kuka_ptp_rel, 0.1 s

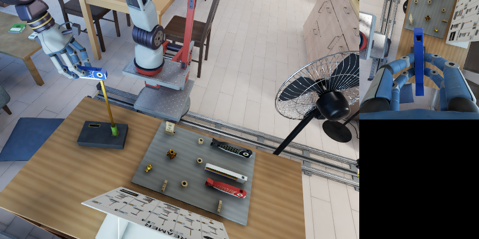R joints 12 17 84 20 90 -29, 808 -19 400, -10 36 -93, 97 26 -1, 12, tips 19 -14 146, 18 14 146, -18 14 146, -18 -14 146. Torso joints 331. Base. Camera 1245 404 854, -62 -12 -78, -30 95 9

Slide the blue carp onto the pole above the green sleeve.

PTP_REL {A1 0.34, A2 -0.39, A3 1.29, A4 -0.05, A5 -0.75, A6 -0.61}
GRIP(0.4)
